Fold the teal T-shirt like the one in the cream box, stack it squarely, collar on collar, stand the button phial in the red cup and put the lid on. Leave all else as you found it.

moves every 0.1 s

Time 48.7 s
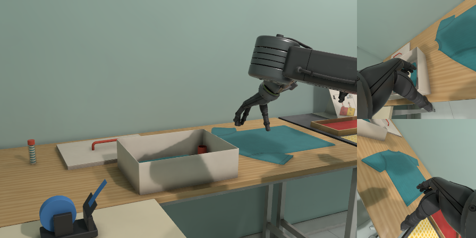C514 R663570594500600500427500569081t513490603i518589604m503590605r489590602l476588586e732481548 L561578540500600500572500431081t513510603i518411604m503410605r489410602l476412586e552518454

R500499498 L500499499
B503498495
B512494483
B524489466
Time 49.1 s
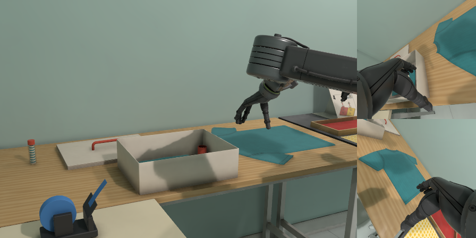C514 R667569596500600500430500571081t513490603i518589604m503590605r489590602l476588586e734481549 L563577547500600500570500429081t513510603i518411604m503410605r489410602l476412586e552518459

R500502504 L500502503 B534484451
B541479441
B546476435
B547475433
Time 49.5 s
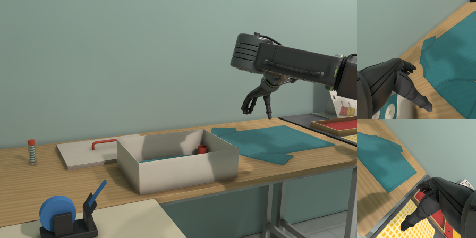C514 R687570616500600500444500583081t513490603i518589604m503590605r489590602l476588586e743481555 L575578586500600500556499417081t513510603i518411604m503410605r489410602l476412586e549518497

B544477436
B538480444
B530485456
B520490471
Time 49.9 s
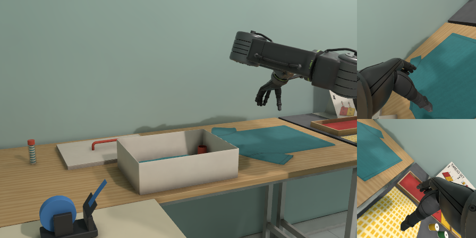C514 R708570628500600500458500591081t513490603i518589604m503590605r489590602l476588586e754481559 L593578616500600499542500409081t513510603i518411604m503410605r489410602l476412586e552518535

B508496488
hold
hold
hold
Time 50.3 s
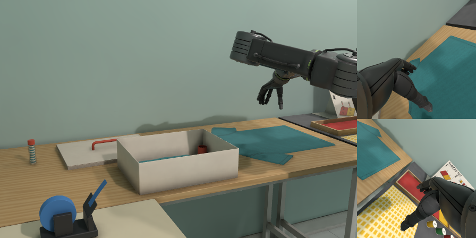C514 R709569627500600500459500591081t513490603i518589604m503590605r489590602l476588586e756480559 L594577616500600500541500409081t513510603i518411604m503410605r489410602l476412586e553518540

hold
hold
hold
hold
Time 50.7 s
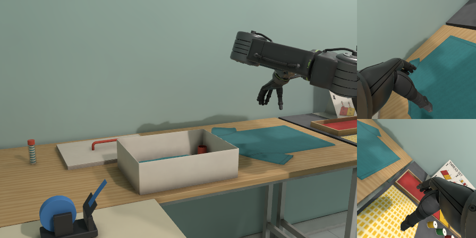C514 R709570629500600500459500591081t513490603i518589604m503590605r489590602l476588586e756481560 L594578617500600500541500409081t513510603i518411604m503410605r489410602l476412586e553518540

hold
hold
hold
R491501496t500502501i500498501m500497500r500497500l500498501 L499503493t500498501i500502501m500503500r500503500l500502501
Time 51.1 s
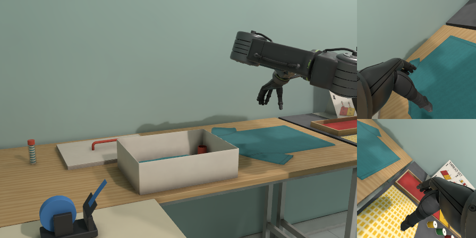C514 R709570628500600500459500591081t513490603i518589604m503589605r489590602l476588586e756481560 L594578617500600500541500409081t513510603i518411604m503410605r489410602l476412586e553518540

R481502493t500508501i500492501m500492500r500492500l500494503 L499507487t500492501i500508501m500508500r500508500l500506503
R471504490t500511501i500488501m500488500r500488500l500492504 L498511480t500489501i500512501m500512500r500512500l500508504
R466506490t500512500i500488500m500488500r500488500 L497514477t500488500i500512500m500512500r500512500
R462509490t500511500i500489500m500488500r500488500l501494503 L497516474t500489500i500511500m500512500r500512500l501506503
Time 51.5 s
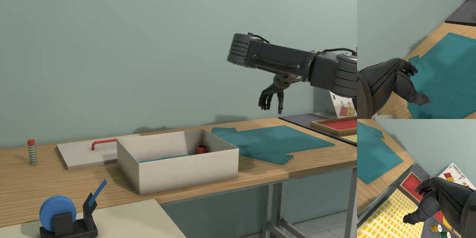C514 R699572626500600500459500591060t513503604i518575605m503576605r490576602l476580590e757485564 L593582611500600500541500409060t513497604i518425605m503424605r490424602l476420590e551519537

R460512489t500512500i500489500m500488500r500488500l501490502 L497518472t500488500i500511500m500512500r500512500l501509502
R457515489t500514500i500489500m500488500r500488500l500490501e491522536 L497519470t500486500i500511500m500512500r500512500l500510502
R456517490t500504500i500499500m500499500r500495500l500492500e482518539 L497520468t500496500i500501500m500501500r500505500l500509500
R456520491t501514498i500494499m500497499r500496500l500493499e473514541 L497522466t501486498i500506499m500503499r500505500l499507499
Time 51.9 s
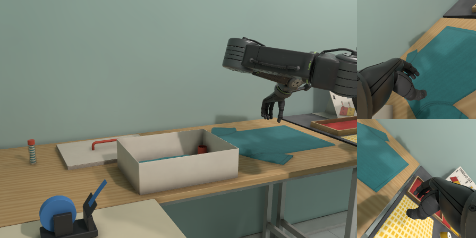C514 R685577622501600500459501591039t513514605i518566606m503566605r490564602l477567592e755492575 L593589601500600500541500409039t513486605i518434606m503434605r490436602l477434593e547523533

R456523492t500502500i500496500m500496500r500497500l500502499 L496523464t500498500i500504500m500504500l500497498
R458525494t500502500l500498500 L496522464t500498500l500500499e490511485
R459528495t500504500i500497500m500499500l500497500 L497523464t500497500i500502500m500501500l500503500e491510486
R462531497500499501500t501516496i500491498m500497499 L498522465t501485496i500508498m500503499
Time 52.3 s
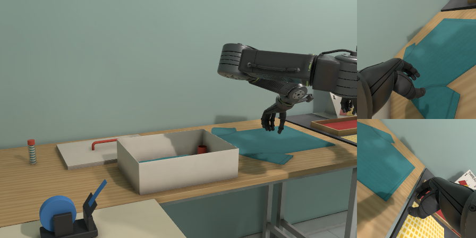C514 R671586621501600500459500591027t513522604i518560605m503562605r490561602l477564592e742496588 L592597589500600500541500409027t513479604i518440605m503438605r490439602l477436592e543526527

R464533498t500498500i500500499m500499500 L498522466t499501500i500501500m500501500
R467535499i500503500 L497521467t499506501i500498500
R469536500 L497519469i500496501
R473535501i500502501 L498518471
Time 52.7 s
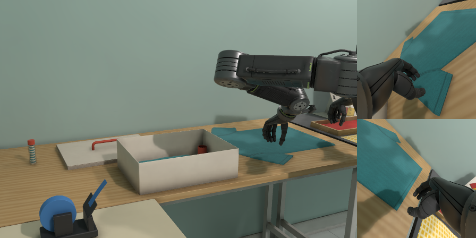C514 R659598621501600500459501591030t513519604i518560605m503561605r490561602l477563592e728503599 L591604578500600500541500409029t512481604i518440605m503439605r490439602l477437592e539531522

R477533502 L498516474
R482530503e468518514 L499514477
R486525504e467508510 L499512481
R492516502e475502505 L500508487
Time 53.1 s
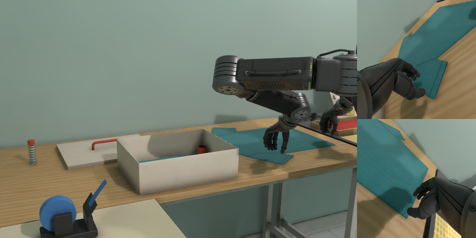C514 R653608622500600499458501591031t513518604i518561605m503561605r490561602l477563592e717510604 L590609571500600500541500409030t512482604i518439605m503439605r490439602l477437592e538535517

hold
hold
hold
hold
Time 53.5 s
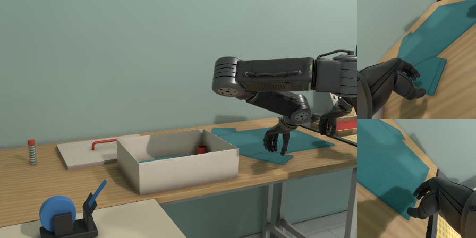C514 R652609622500600500458500591031t513518604i518561605m503561605r490561602l477563592e714510605 L590609570500600500541500409030t512482604i518439605m503439605r490439602l477437592e537536516

hold
R505492500e509498498
R511482500e522494495
R518471500e531486489
R523464500
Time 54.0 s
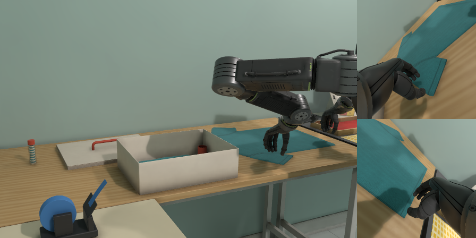C514 R655604623500600500458500591031t513518604i518561605m503561605r490561602l477563592e720508603 L590609570500600500541500409030t512482604i518439605m503439605r490439602l477437592e537536516

R526460500
R526459500 L500499499
R523463500
R520469499
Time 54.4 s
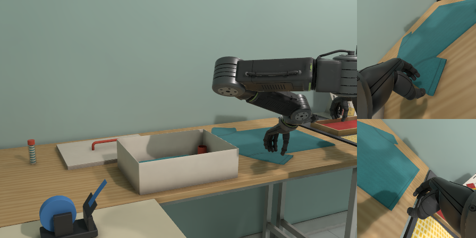C514 R664591623500600500458500591031t513518604i518561605m503561605r490561602l477563592e732499595 L590609570500600500541500409030t512482604i518439605m503439605r490439602l477437592e537536516

R513480500
hold
hold
hold
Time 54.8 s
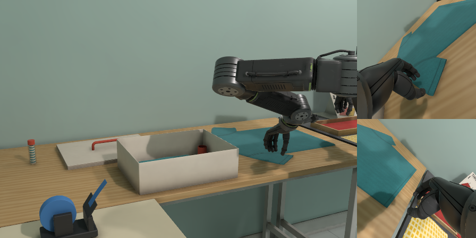C514 R667586623500600500458500591031t513518604i518561605m503561605r490561602l477563592e736496592 L590609570500600500541500409030t512482604i518439605m503439605r490439602l477437592e537536516

hold
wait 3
R501499498
hold
hold
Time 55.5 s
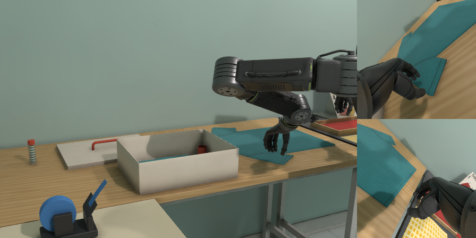C514 R667586623500600500458500591031t513518604i518561605m503561605r490561602l477563592e736495592 L590609570500600500541500409030t512482604i518439605m503439605r490439602l477437592e537536516

R501499499
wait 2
R501499500
R505497502501502500500
R512495505501504500500
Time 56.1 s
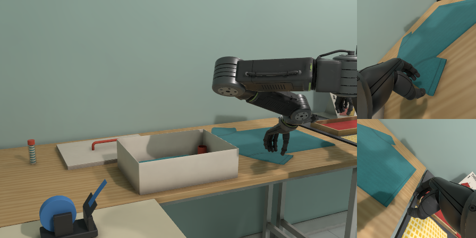C514 R668586623500600500459500591031t513518604i518561605m503561605r490561602l477563592e737495591 L590609570500600500541500409030t512482604i518439605m503439605r490439602l477437592e537536516

R522492510502508501500e514497490
R532489513502511502500e522497485
R541488515502515503500e529500480
R547488515501518505500e536504475
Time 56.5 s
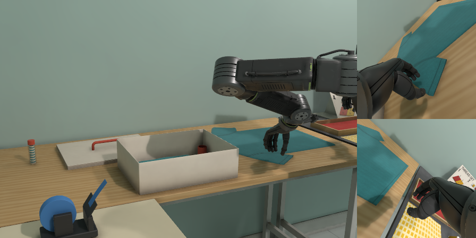C514 R677582628498600502470498595031t513518604i518561605m503561605r490561602l477563592e744495586 L590609570500600500541500409030t512482604i518439605m503439605r490439602l477437592e537536516

R552490513499520506500
R552494508498521509500
R548500503496521511500
R541507498495520513500e541536470
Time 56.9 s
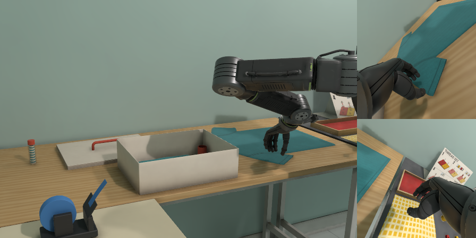C514 R694580632488599501493498600031t513518604i518561605m503561605r490561602l477563592e759500576 L590609570500600500541500409030t512482604i518439605m503439605r490439602l477437592e537536516

R533513495495517512500e537544473
R523519493495514510500e530551479
R511523493495509508500e521556487
R497526492495505506500e515560494
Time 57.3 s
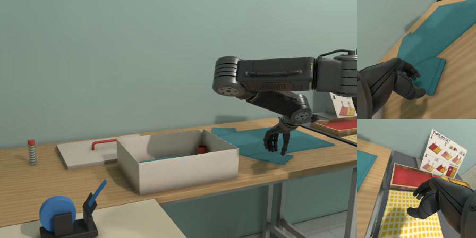C514 R703586630474597499511504599031t513518604i518561605m503561605r490561602l477563592e771515567 L590609570500600500541500409030t512482604i518439605m503439605r490439602l477437592e537536516

R481527491495500505500e504560504
R465526490496495504500e495560515
R453523490496491502500e485553524
R444516490498487501500e477544530
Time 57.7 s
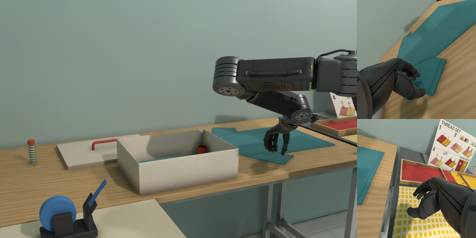C514 R694595627469595492508511599031t513518604i518561605m503561605r490561602l477563592e770535570 L590609570500600500541500409030t512482604i518439605m503439605r490439602l477437592e537536516

R438509490500483498500e469534537
R438504489502481496500e466525538
R441499489503480494500e464513539
R447495490505481492500e462503538
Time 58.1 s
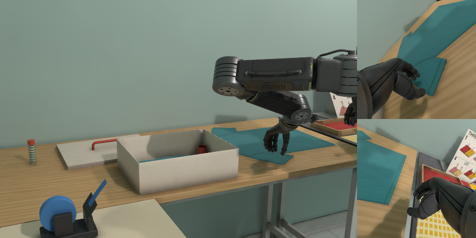C514 R673598624475596487487510599031t513518604i518561605m503561605r490561602l477563592e759545583 L590609570500600500541500409030t512482604i518439605m503439605r490439602l477437592e537536516

R455492491507482490500e463495535
R462491493508483490500e465489531
R470491494508485490500e469486526
R477491496508487490500e474485521
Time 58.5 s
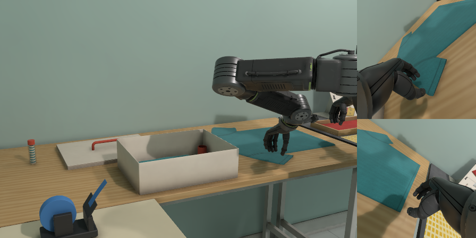C514 R660595621489599492468505595031t513518604i518561605m503561605r490561602l477563592e747543594 L590609570500600500541500409030t512482604i518439605m503439605r490439602l477437592e537536516

R483492498508490491500e477485517
R488493499506493493500e481486513
R493495499504495495500
hold
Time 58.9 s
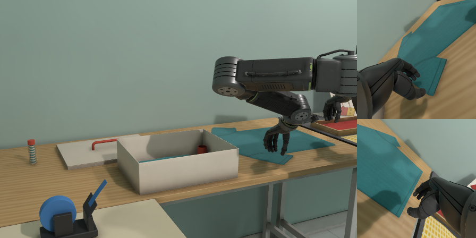C514 R655593621499600499459501591031t513518604i518561605m503561605r490561602l477563592e741538599 L590609570500600500541500409030t512482604i518439605m503439605r490439602l477437592e537536516

R499498499
hold
R500499499501500500500
hold
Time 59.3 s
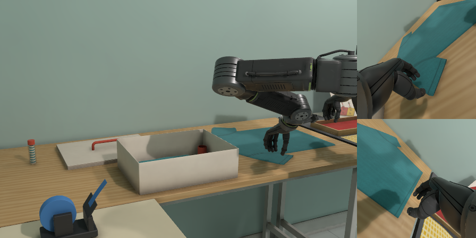C514 R655593621500600500458500591031t513518604i518561605m503561605r490561602l477563592e740538599 L590609570500600500541500409030t512482604i518439605m503439605r490439602l477437592e537536516

R500500499
R500501499
R500506500 L500502499
R499513500 L501504500
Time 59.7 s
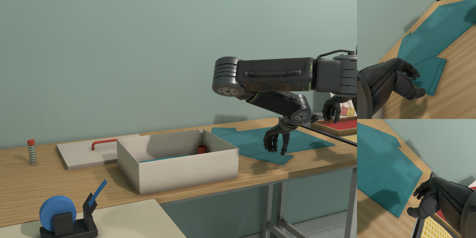C514 R655594621500600500458500591031t513518604i518561605m503561605r490561602l477563592e740538599 L590610570500600500541500409030t512482604i518439605m503439605r490439602l477437592e537536516

R498521500 L501506500
R498526500 L502508500
R498530501500501500500 L502509500e503503506
R498533501 L502509501
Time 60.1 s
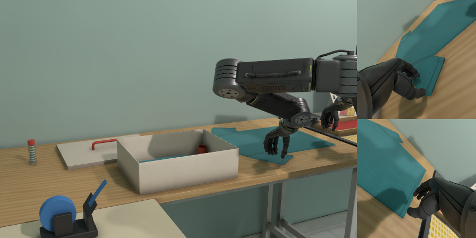C514 R654603622500600500459500591031t513518604i518561605m503561605r490561602l477563592e738542599 L591612570500600500541500409030t512482604i518439605m503439605r490439602l477437592e538537518

R498533501 L502509501
R498531500e492513501 L501509501
R499527500e493510501 L501508500501501500500
R499522499500501500500 L501506500
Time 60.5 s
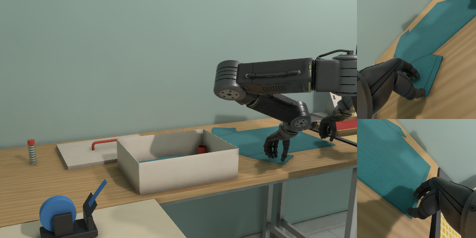C514 R653614622500600500459500591031t513518604i518561605m503561605r490561602l477563592e736547600 L591616571500600500541500409030t512482604i518439605m503439605r490439602l477437592e539539519

R499514500 L501504499
L501502499500500500500
hold
hold
hold
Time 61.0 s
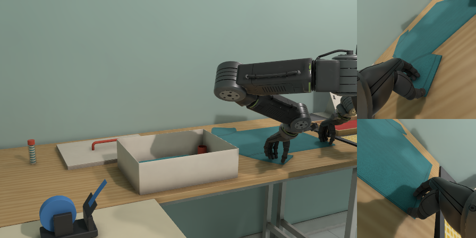C514 R653617623500600500460500592031t513518604i518561605m503561605r490561602l477563592e735548600 L591616571500600500541500409030t512482604i518439605m503439605r490439602l477437592e539540519

hold
hold
L500499499
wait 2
R501500499
R501501499 L500501499
R500502499 L500502499
R500503499 L501503499
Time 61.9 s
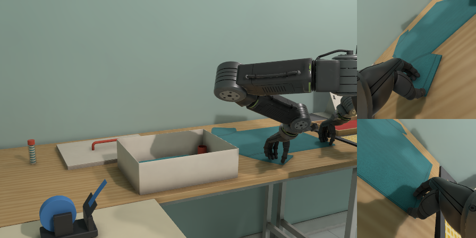C514 R653617623500600500460500592031t513518604i518561605m503561605r490561602l477563592e735549600 L591617571500600500541500409030t512482604i518439605m503439605r490439602l477437592e539540519

R500503499 L501503499
R500503499
R500503499 L500502499
L500503499
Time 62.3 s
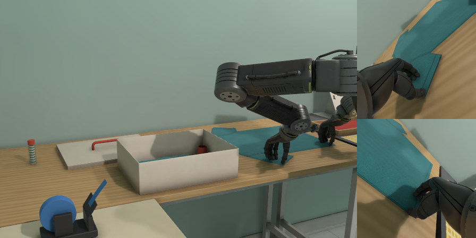C514 R653618623500600500460500592031t513518604i517561605m503560605r490561602l477563592e734549600 L591618571500600500541500409030t512481604i518439605m503439605r490439602l477437592e539540519

hold
hold
Rt500503500i500498500r500496500l500495500 Lt501497500i500502500r500505500l500504500
R500502501t501512498i500494499m500497500r500494500l500494500 L500502500t501491498i500505499m500502499r500506500l500506500
Rt502522494i500488497m500494498 L499502501t502482495i500510498m500505499
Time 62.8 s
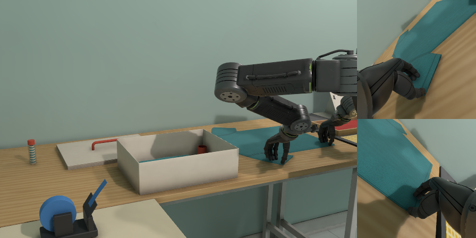C514 R653618623500600500460500592026t513522604i517560605m503560605r490558602l477559592e734549600 L591618571500600501541501409026t513479604i518440605m503440605r490443602l477441592e539541519

R500502502t503529488i500483495m500491497r500496500l500497500 L499502502t503474490i500515496m500507498
R500502502t502522490i500486496m500492498r500497500l500497500 L499501502t503476490i500514496m500508498r500502500l500502500
R500501502t501512494m500494499r500496500l500496500 L499501501i499510497m500506499r500503500l500503500
R499501502t501512495i499489497m500496500r500497500l500496500 L499501502t501487494i499510496m500505499r500504500l500504500
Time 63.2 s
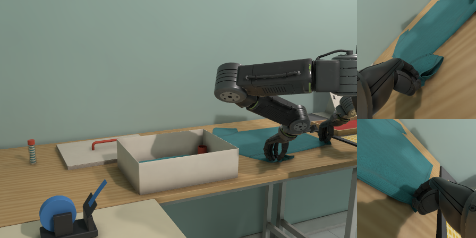C514 R652618623500600500460500592000t514540599i518550603m503551603r490552602l477555592e734549600 L591618572500600500541500409000t515460599i518449603m503449603r490446602l477445592e539541519

Rm500496500r500497500l500496500 Li499511496r500504500l500504500
R499502503t502514493i499487496m500495499r500497500l500496500 L499502503t502486493i500513496m500504499r500503500l500503500
Rt501513494r500497500 L498502503r500503500l500502500
R499503503t502515492i500486495m501495499r500497500l500497500 L498502503t502485493i500514496m500504500l500502500
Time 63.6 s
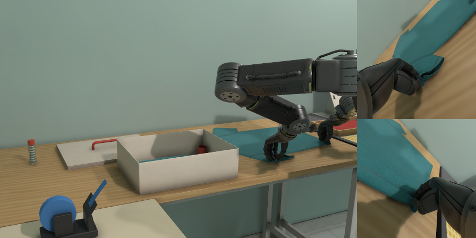C514 R652618624500600500460500592000t514539600i517550604m503548603r490548602l477550592e734549600 L590618573500600500541500409000t515460599i518449604m503451602r490450602l477449592e539541520

R499503503t502516492i500486495 L498502503t501484492i499514495m500504499r500502500
R499502504t502517491i499485494r500498500l500498500 L499502503t501483491i499515494m500504499r500502500l500502500
R499502504t502518491i499485494m500495498l500498500 L498503504t501482491i499516494m501504499r500502500l500503500
R499503503i499484494r500498500
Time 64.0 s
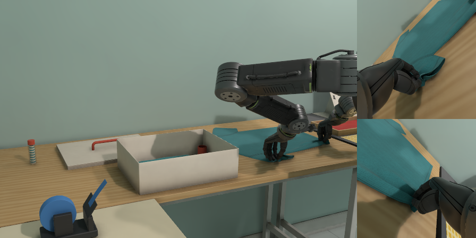C514 R652618625500600500460500592000t514540600i517550604m504547604r490546602l477547592e733549600 L590618574500600501541501409000t516460600i519449605m503453603r490453602l476451592e539540520

Rt502518490r500499500 L499502502t501482490m500504499r500501500
Rt502519490m500494498r500499500l500499500 Li497517493r500502500
R500502501i499483493r500499500 Lt501481489m500504498l501501500
Rl500499500 Li499518493
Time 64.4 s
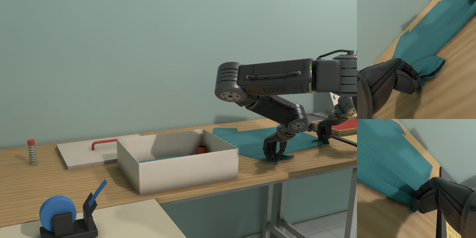C514 R651618626500600500460500592000t513540601i516550605m503546604r490544602l477546592e733549600 L590618574500600501540501409000t514460600i515449605m503456603r490455602l477453592e539540520

Rt503520489i501482493r500499500l500499500
Rm501494497r500499500
Ri502481493l500499500 Lt500481489m500502500r500501500
Rr500499500 Ll500501500
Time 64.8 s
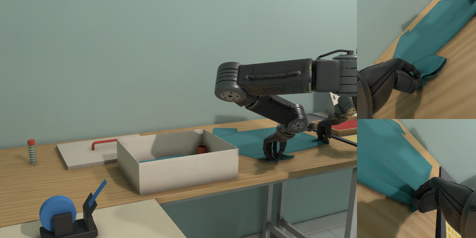C514 R651617626500600500460500592000t515540601i519549606m504545604r490543602l476545592e733549600 L590618574500600501541501409000t517460601i521449605m504458602r490456602l477454592e539540520

Rt502520488m500494497
Rt502521488i498481492r500499500l501499500 Lt499480489i495519493
R500502499m500494497 L500501500
R500500499498500499500l500499500 L499497500498500500500
R500498500m501494497 L498492502497500499500t502480488i502521492m500501500r500501500l500501500
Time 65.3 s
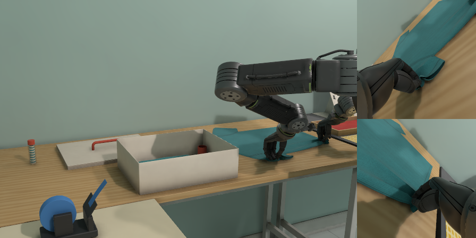C514 R651617626500600500460500592000t514540601i517550606m503545604r490542602l477544592e733549600 L590617575500600500541500409000t514459601i513448606m503459602r490456602l477455592e539540520

R500495501497499499500 L498487503497500499500t502479488
R500493501496499499500i500480491r500499500 L498484504497500499500m500502499r500502500l500502500
R500492502495500498500 L498481505497500499500m500503499
R500491502495500498500m500493497 L498480506496500498500t502490494i494510495r500502500
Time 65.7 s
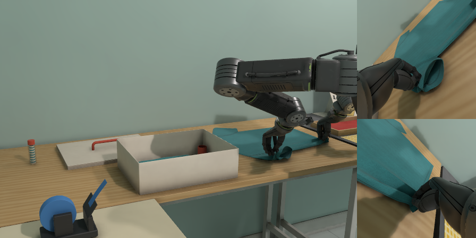C514 R651616626502600495459505591000t514540601i516550606m504545604r490541602l477543592e733547601 L589613576501600497541496409000t514445594i520464601m503459602r490458602l477456592e539536519

R499492503495500498500 L497480508495500498500t502496497i497504498l500501499
R499493503495500497500t503521488 L496480510495500498500t502496498m501502499e500482503
R499495503496500498500 L496484508496500499500i498506497l500501500e502484503
L498490505i499507497r500499500l500499500
